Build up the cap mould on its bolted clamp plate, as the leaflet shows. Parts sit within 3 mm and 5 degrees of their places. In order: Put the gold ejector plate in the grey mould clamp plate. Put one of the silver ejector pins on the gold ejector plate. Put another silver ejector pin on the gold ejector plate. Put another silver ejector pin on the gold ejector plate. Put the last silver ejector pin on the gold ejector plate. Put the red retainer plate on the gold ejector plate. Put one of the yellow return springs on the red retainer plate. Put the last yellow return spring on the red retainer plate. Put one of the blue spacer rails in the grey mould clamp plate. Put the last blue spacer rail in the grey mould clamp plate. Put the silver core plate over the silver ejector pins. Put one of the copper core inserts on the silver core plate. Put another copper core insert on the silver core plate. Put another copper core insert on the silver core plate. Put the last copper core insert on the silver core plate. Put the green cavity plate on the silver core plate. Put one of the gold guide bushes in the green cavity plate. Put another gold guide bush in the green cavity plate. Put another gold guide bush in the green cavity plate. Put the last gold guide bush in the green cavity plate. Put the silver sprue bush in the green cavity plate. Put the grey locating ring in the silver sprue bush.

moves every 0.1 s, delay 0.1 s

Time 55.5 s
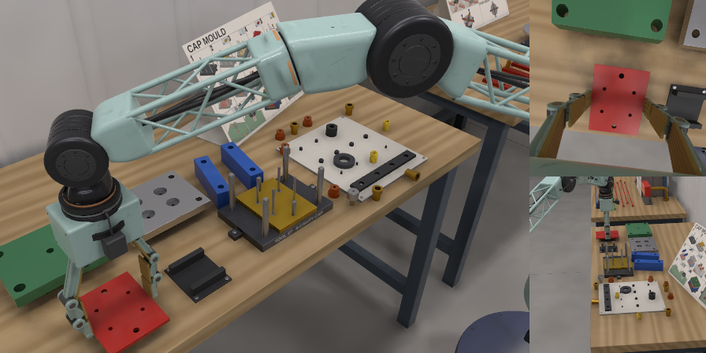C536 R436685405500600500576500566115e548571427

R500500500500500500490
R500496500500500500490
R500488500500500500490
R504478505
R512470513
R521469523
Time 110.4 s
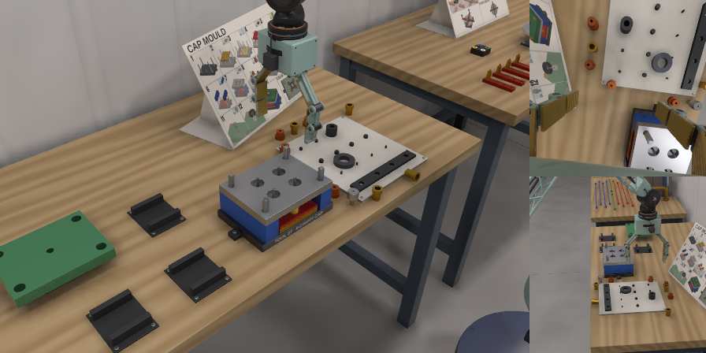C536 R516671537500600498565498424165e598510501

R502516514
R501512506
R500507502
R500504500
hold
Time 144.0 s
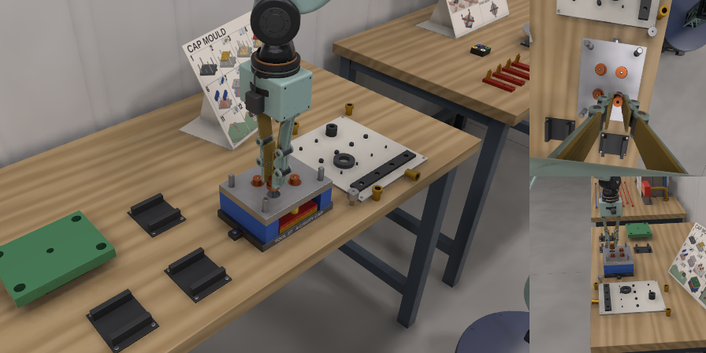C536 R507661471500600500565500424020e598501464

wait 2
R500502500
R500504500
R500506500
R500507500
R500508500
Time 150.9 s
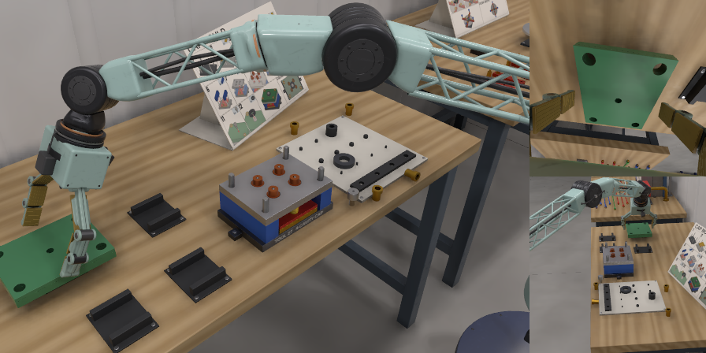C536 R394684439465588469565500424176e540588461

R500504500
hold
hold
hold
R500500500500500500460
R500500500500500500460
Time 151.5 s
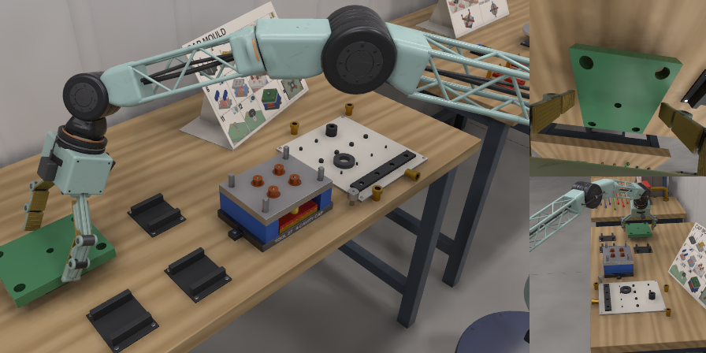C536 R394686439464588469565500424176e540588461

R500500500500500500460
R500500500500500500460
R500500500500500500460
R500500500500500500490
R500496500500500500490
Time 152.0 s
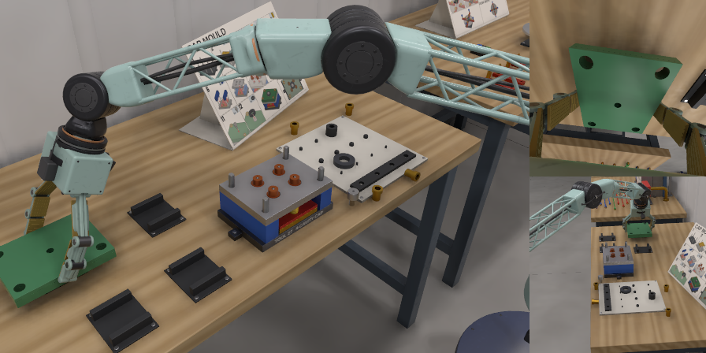C536 R394686439464588469565500424156e540588461

R500488500500500500490
R506477503
R517464507
R530459513
R541461517
R547469518501499498500
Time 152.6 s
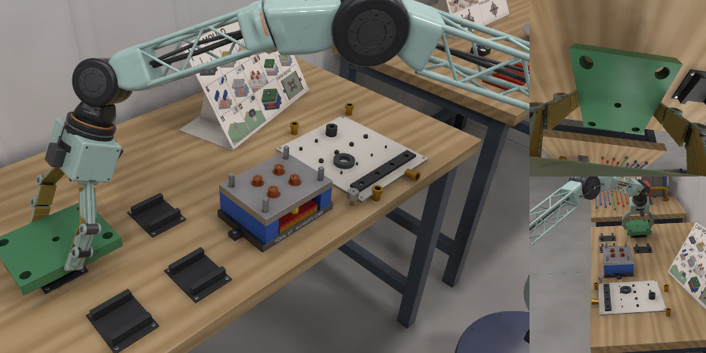C536 R402676442462587469565501424156e549563464

R551474519
R551479519
R551481519
R551479519
R552480519
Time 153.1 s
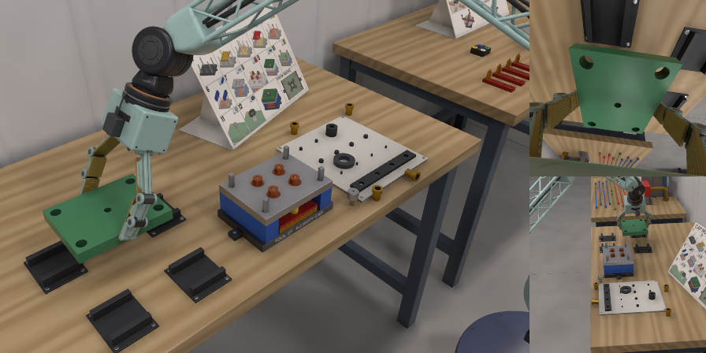C536 R429667452462587469565502424156e566534469

R551480520
R551481520
R551480519
R551480519
R550481519
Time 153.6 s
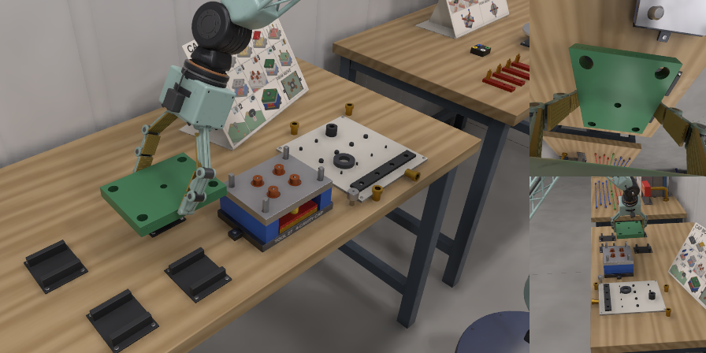C536 R456660462462587470565502424156e584514474

R550482519
R550481519
R551481520
R551482520
R551484519
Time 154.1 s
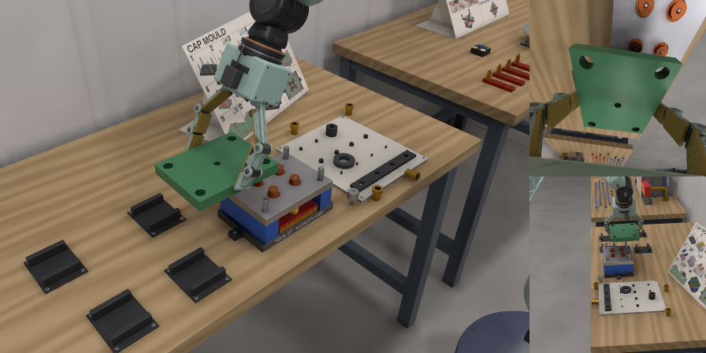C536 R483653472462588470565502424156e603499478

R550488519
R547496518
R539505515
R526514511
R514517506
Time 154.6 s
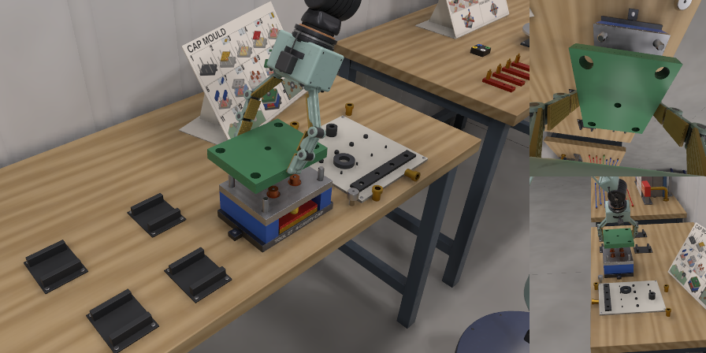C536 R506654480462587469565501424156e614493483

R504515502
R501508500
R500501500
R501497501
hold
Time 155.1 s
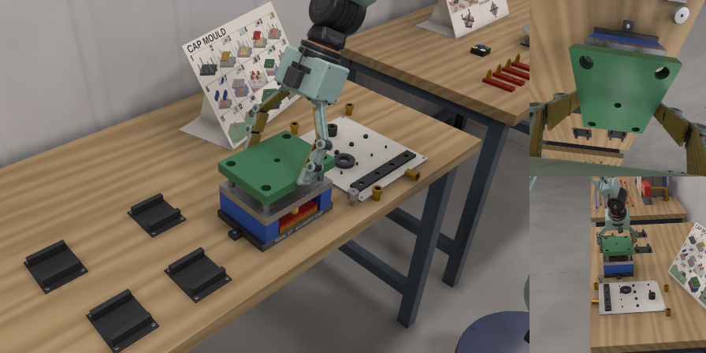C536 R508661481464588469565500424156e610495484

R501495501
hold
hold
R501496501
R502498501
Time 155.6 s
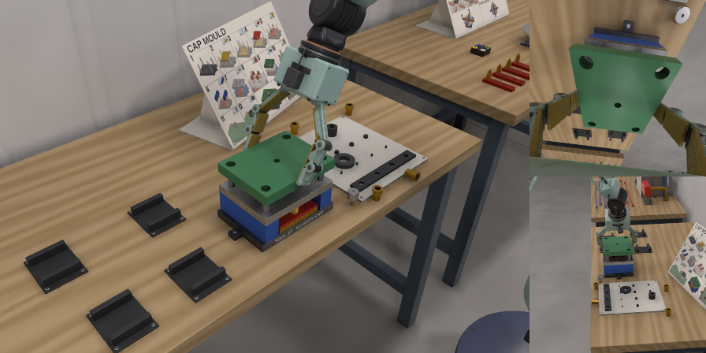C536 R508661481464588469565500424156e610496484

R502501501
R501502500
R501503501
R501504501
R501503501
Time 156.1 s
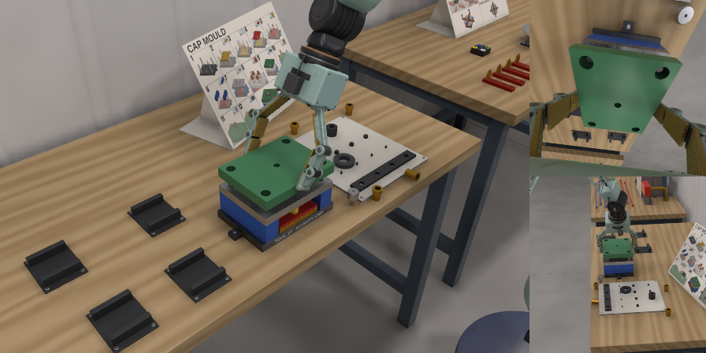C536 R508665481464588469565500424156e607497485

R502502500
R502502500
R501503501
R501503501
R502500501
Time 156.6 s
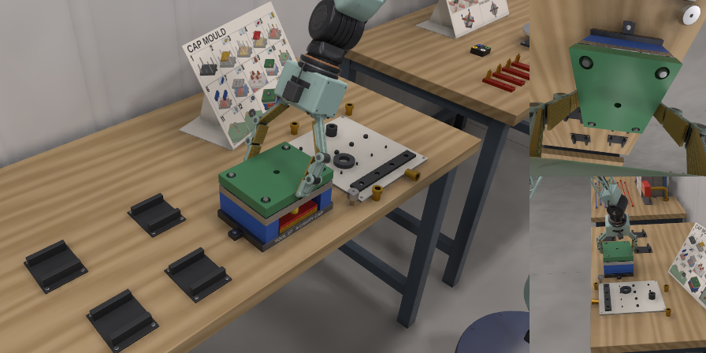C536 R508669481464588469566500424156e605499486

R502497501
R501496501
hold
hold
R500500500500500500510
R500500500500500500509
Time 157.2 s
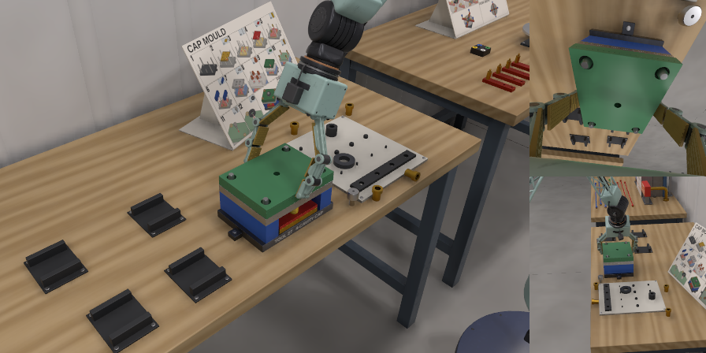C536 R508670481464588469565500424156e604500486

hold
R501498500
R501491500
R502483500
R506474501501499500500
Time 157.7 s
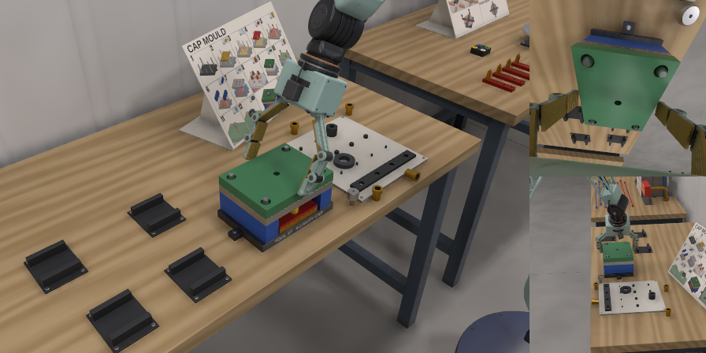C536 R508666481464588469565500424165e607498485

R512472504501497499500
R523478507501493498500
R531489510502488497500
R533497510502485497500
R531501510502485497500
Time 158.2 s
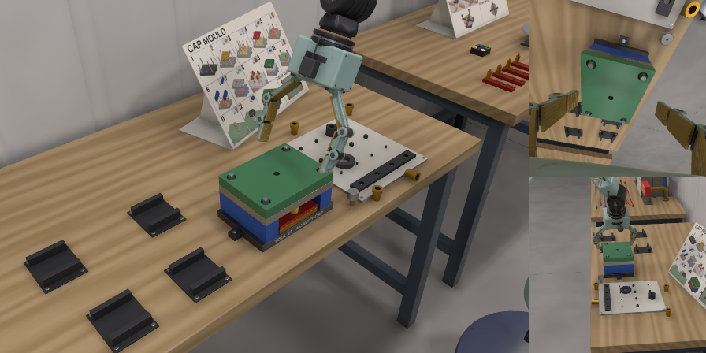C536 R521656485471590467576501435165e618491486

R530505510503485496500
R530506509504484496500
R529506509504484496500
R529506509504485496500
R530506509504485496500
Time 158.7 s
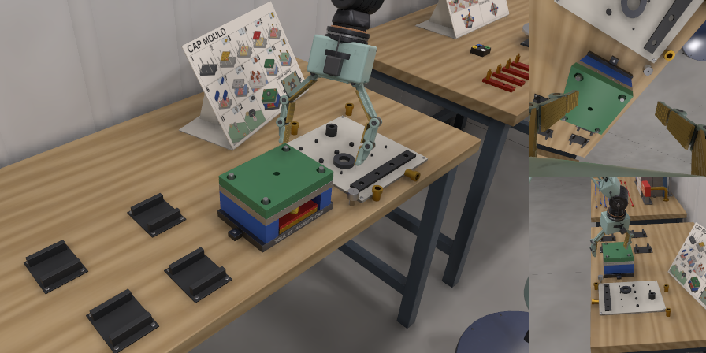C536 R536659490483593466591502458165e620490488

R530506509504484497500
R529507510504484497500
R530506510504484497500
R529506509505484497500
R530506509505484498500
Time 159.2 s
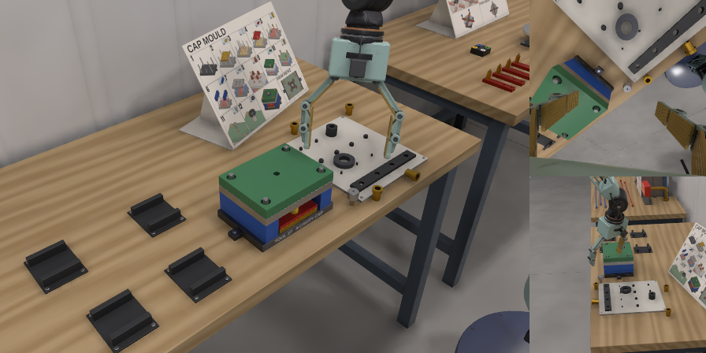C536 R551661495494595470599501486165e623489490

R530507509505485498500
R529506510505485498500
R529506509505485498500
R529506509505484499500
R529506509505484499500
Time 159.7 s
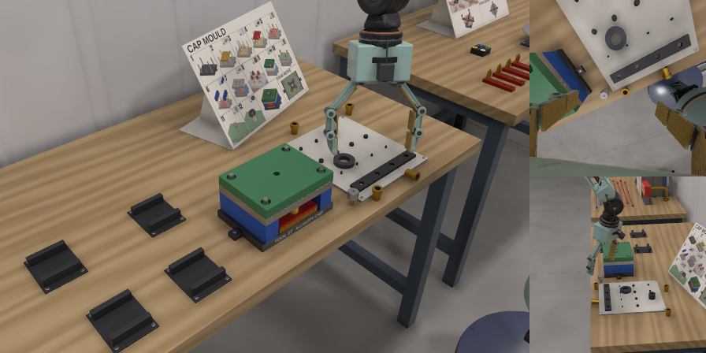C536 R567664499502597477599502513165e628487489

R529505509505485499500
R529506510505485499500
R529506510505485500500
R529506509505484500500
R530506509505484500500
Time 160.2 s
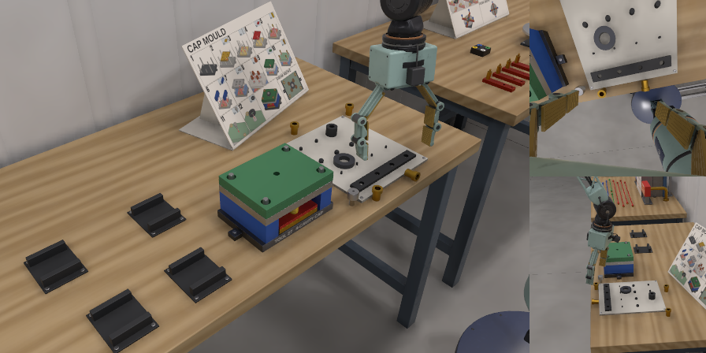C536 R582667504505599485592502540165e634484489

R530508509504485500500
R530510510504486500500
R529514509504488500500
R526518508503491500500
R517517506502495500500
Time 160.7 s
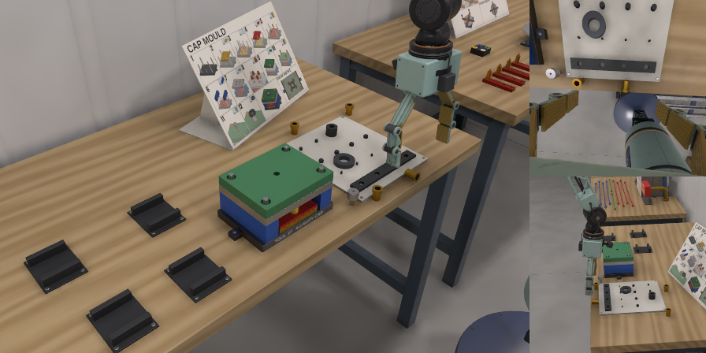C536 R597673509505599491580501561165e637483491

R508514503
R504508500
R501505500
R500502500
hold
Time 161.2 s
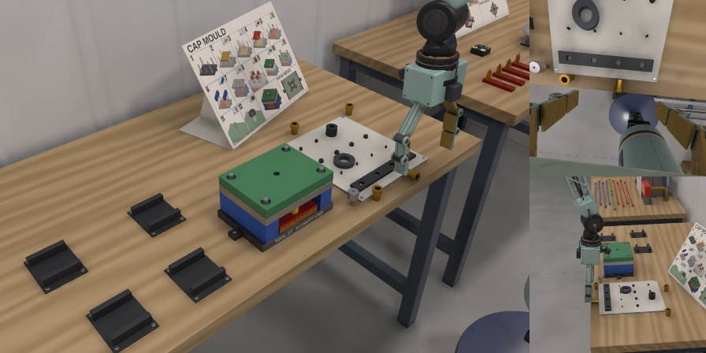C536 R599678510506600492579500562165e634485493

hold
hold
R500505500500499500460
R500511500500499500460
R500517500500500500460
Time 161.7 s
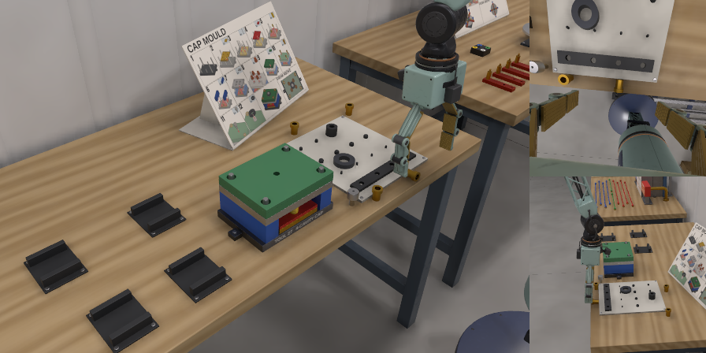C536 R599680510506600492578500563160e632486494

R500520500500500500460
R500519500501500500460
R500515500501500500460
R501510499500500501460
R500506500500500501460
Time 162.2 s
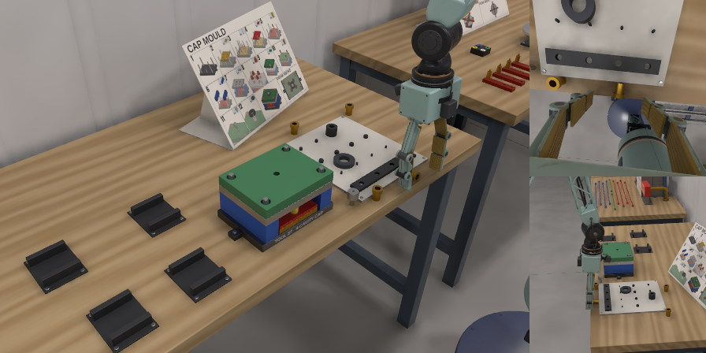C536 R599689510506600493578500562097e623491499

R500502500500500500460
R500500500500500500463
hold
hold
R500500500500500500460
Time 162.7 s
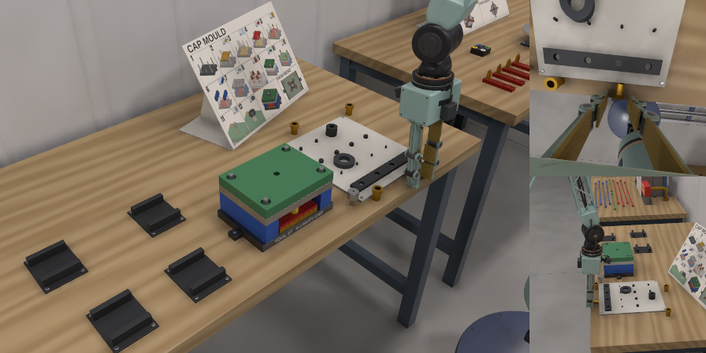C536 R599689510506600493578500562046e623492499

R500500500500500500460
R500500500500500500463
hold
R500499500
R500492500
